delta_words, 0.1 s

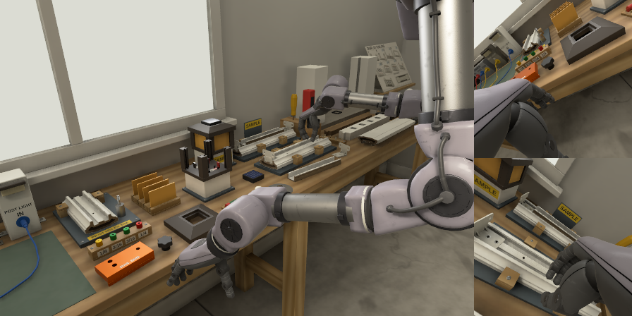R 261 420 1225, 3 100 -1, -59 3 81, 20, tips 15 30 124, 22 64 125, 5 64 125, -11 40 66, -27 38 59. L -84 519 572, 0 100 0, 85 0 -53, 96, tips 15 12 123, 26 -105 124, 5 -106 125, -16 -106 122, -40 -102 103. Base. Camera 1264, -1 37 93, 100 4 0

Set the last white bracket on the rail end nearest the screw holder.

R right 27 down 3 away 11 tipaway 1 cw 17 close 1t500500500i500499500m500500500r500500499l500500499 L right 0 B500500500
